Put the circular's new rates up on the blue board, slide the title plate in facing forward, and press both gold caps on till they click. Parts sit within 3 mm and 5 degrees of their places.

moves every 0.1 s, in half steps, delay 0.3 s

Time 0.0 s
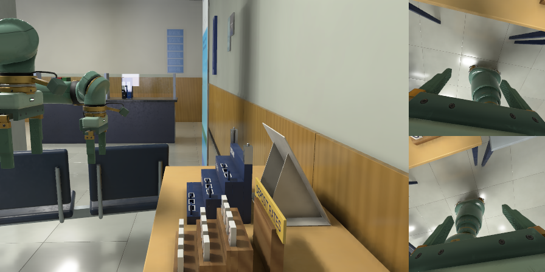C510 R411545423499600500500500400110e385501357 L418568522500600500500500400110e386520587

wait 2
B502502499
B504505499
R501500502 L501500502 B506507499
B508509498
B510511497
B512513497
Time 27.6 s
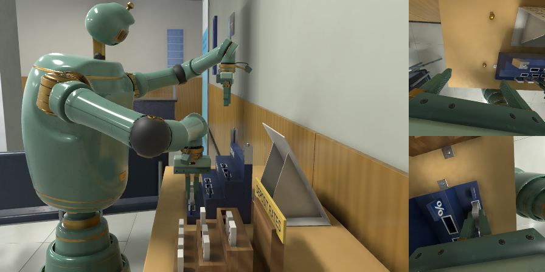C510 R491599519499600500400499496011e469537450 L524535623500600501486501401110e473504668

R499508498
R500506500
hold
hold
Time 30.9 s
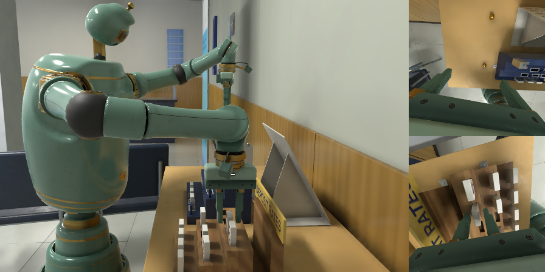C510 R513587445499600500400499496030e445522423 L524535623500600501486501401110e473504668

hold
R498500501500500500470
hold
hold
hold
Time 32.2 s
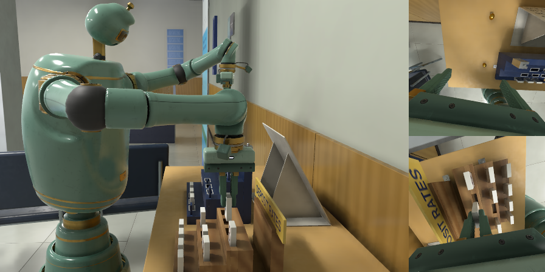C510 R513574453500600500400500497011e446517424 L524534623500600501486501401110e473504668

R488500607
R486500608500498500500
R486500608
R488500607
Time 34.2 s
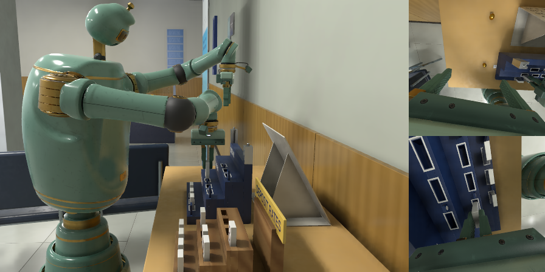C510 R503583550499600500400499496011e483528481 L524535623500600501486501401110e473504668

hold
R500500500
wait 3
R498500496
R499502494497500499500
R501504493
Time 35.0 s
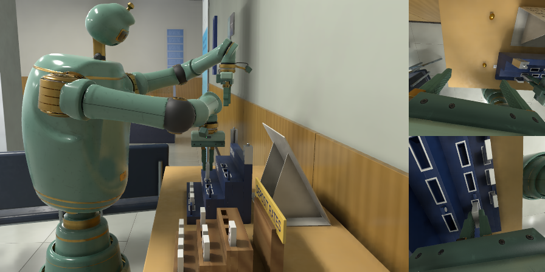C510 R503584550499600500400499496011e482528481 L524535623500600501486501401110e473504668

R500504496
R499504498
R498506501
R498508501
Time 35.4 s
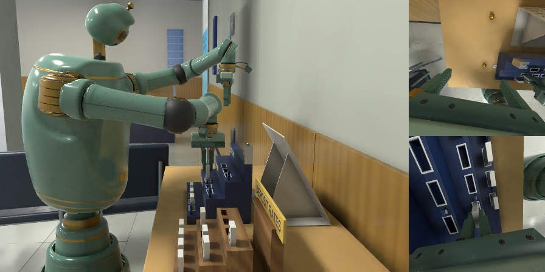C510 R503585549500600499400500496011e482528480 L524535623500600501486501401110e473504668

R500514500
R500498500
hold
R500500500
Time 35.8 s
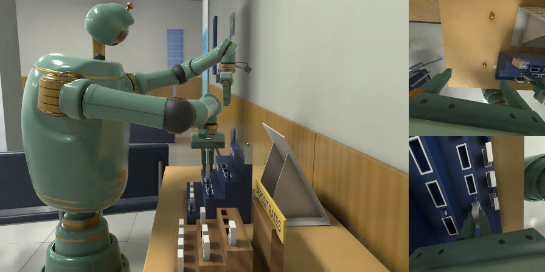C510 R503585549500600498400500496011e482528481 L524534623500600501486501401110e473504668

hold
hold
hold
R498496501
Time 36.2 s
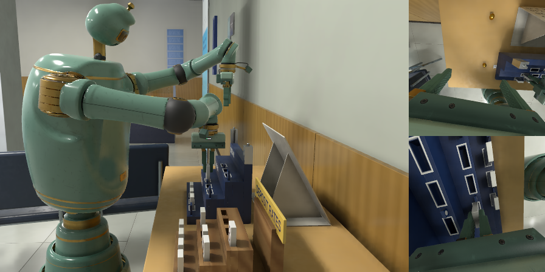C510 R503585549500600499400500496011e482528480 L524535623500600501486501401110e473504668

R498494501
hold
hold
R499498498
hold
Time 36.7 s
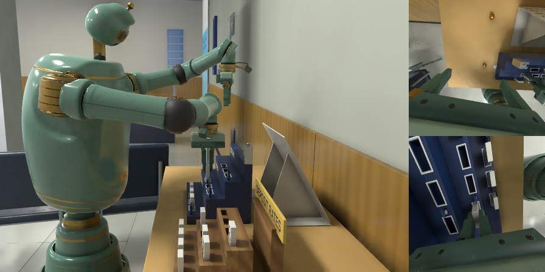C510 R503585549500600499400500496011e482528480 L524535623500600501486501401110e473504668

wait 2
R499500503502500499500
R499502503506500499500
R499504503507500501500
R498506501
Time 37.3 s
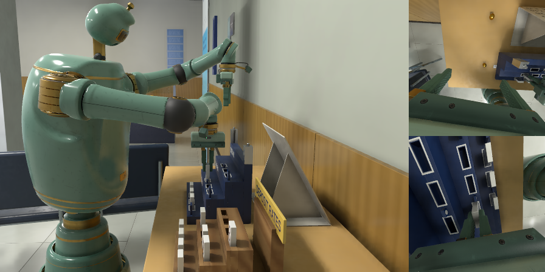C510 R503585549500600499400500496011e482528480 L524535623500600501486501401110e473504668

R500508500
R499510498
R499512498
R499510498
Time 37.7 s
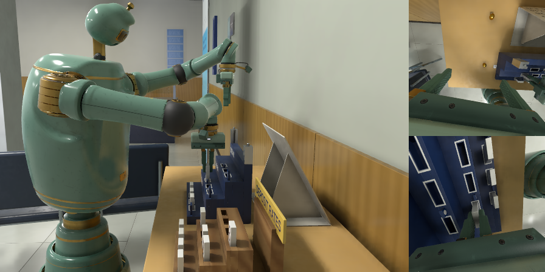C510 R503586550500600503400500496011e482530479 L524535623500600501486500401110e473504668

R499508498
R499508498
R499508498
hold
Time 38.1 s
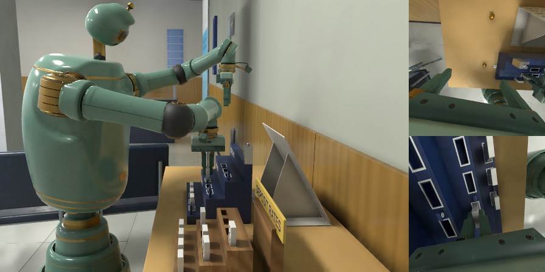C510 R503588550500600503400500496011e482531479 L524535623500600501486500401110e473504668

hold
R498504496500500500500
hold
hold
R500500500500500500500
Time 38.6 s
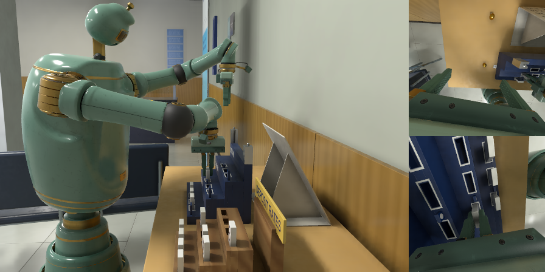C510 R503589550500600503400500496011e482532479 L524535623500600501486500401110e473504668

hold
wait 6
R500500500500500500519
hold
hold
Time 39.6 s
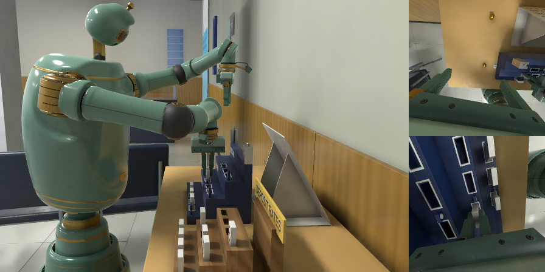C510 R503589550500600503400500496011e482532479 L524535623500600501486501401110e473504668

hold
R497494499
R497478499
R496460493
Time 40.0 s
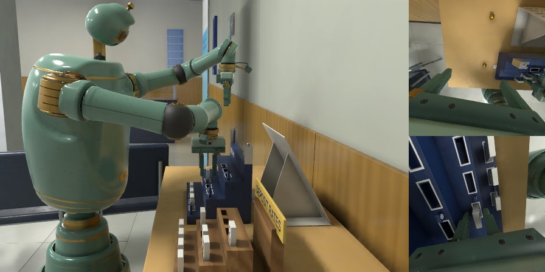C510 R504589550500600503400500496030e482532479 L524535623500600501486501401110e473504668

R496440475
R491432455
R486458428
R483492407498500501500
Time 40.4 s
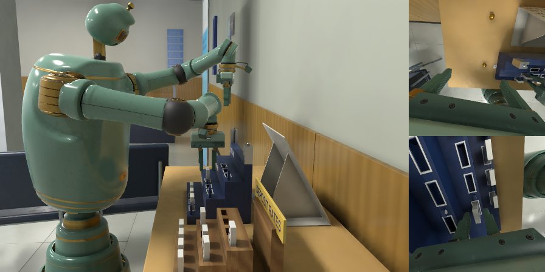C510 R503581547500600503400500496030e482527476 L524535623500600501486500401110e473504668

R481510399e466508409
R481516399497500499500e460512410
R480520397
R480520397
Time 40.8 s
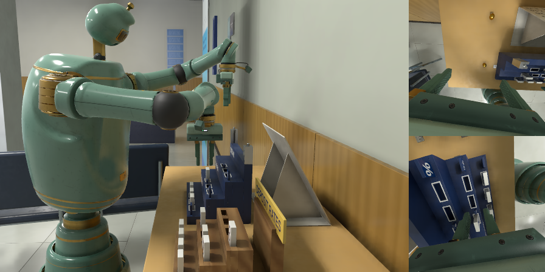C510 R499576529500600503400500496030e477524459 L524535623499600501486500401110e473504668

R480518397
R480518397496500502500
R481518399
R481518399
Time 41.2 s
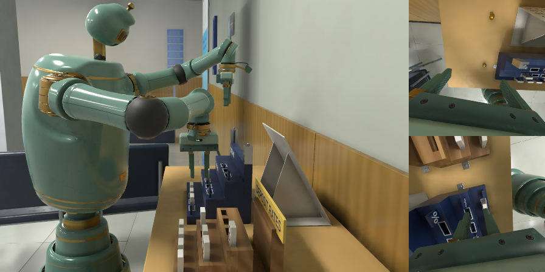C510 R495580507501600503400501496030e465525440 L524535623500600500486500401110e473504668

R481518399
R480518401
R480516401497500499500
R482520400
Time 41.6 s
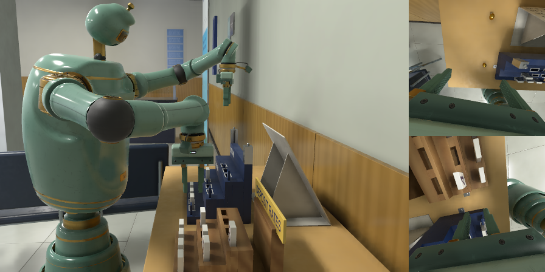C510 R491584485500600502400500496030e449524425 L524535623500600501486500401110e473504668

R483532407
R485546422498502501500
R490556453
R497560481
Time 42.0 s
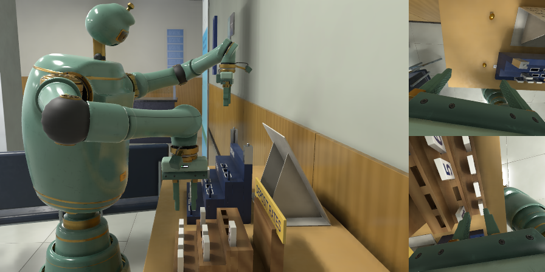C510 R486590464500600501400500496030e432524417 L524535623500600501486500401110e473504668

R500546496
R500526500
R498510501
hold
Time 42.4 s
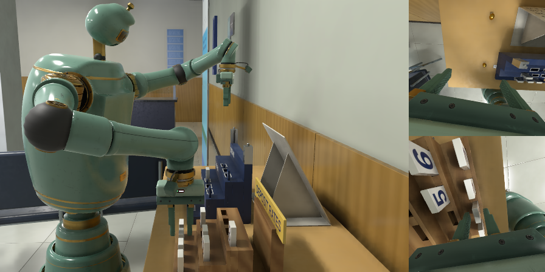C510 R485602458500600501400500496030e429527416 L524535623500600501486501401110e473504668

R500500500
hold
hold
R500498500500500500470
hold
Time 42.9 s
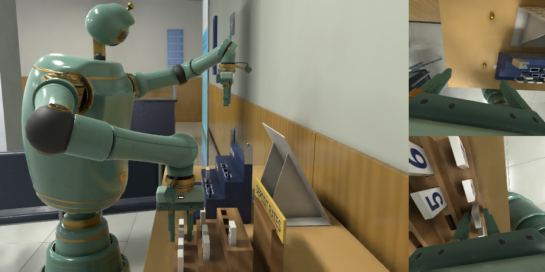C510 R485603458500600500400500496030e429528417 L524535623500600501486501401110e473504668

hold
hold
hold
R498486501
R498466501
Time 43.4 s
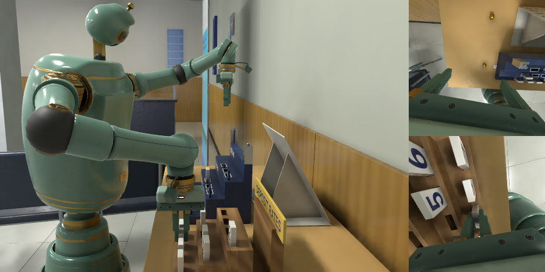C510 R485603458500600500400500496011e429528417 L524535623500600501486501401110e473504668

R501442511
R504422525
R509426550
R515446578
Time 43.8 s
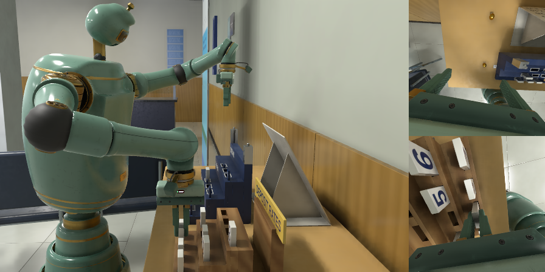C510 R485596459500600501400500496011e429525416 L524535623500600501486501401110e473504668

R520468596
R522482599
R523488601
R523488601
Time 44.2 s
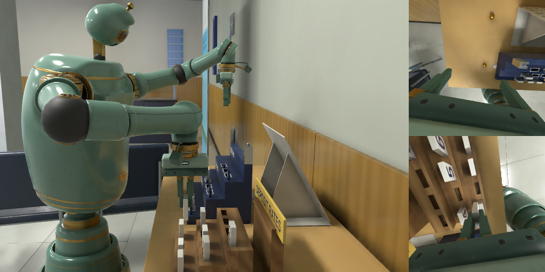C510 R489584474500600500400500496011e440523421 L524535623500600501486501401110e473504668

R522488602
R521488600
R523488601
R522488599
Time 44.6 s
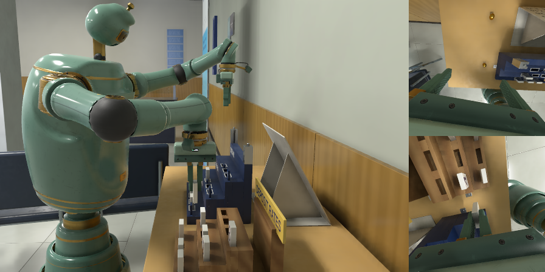C510 R495582496500600500400500496011e459524433 L524535623500600501486501401110e473504668

R522488602
R522488602
R518498588
R514514568
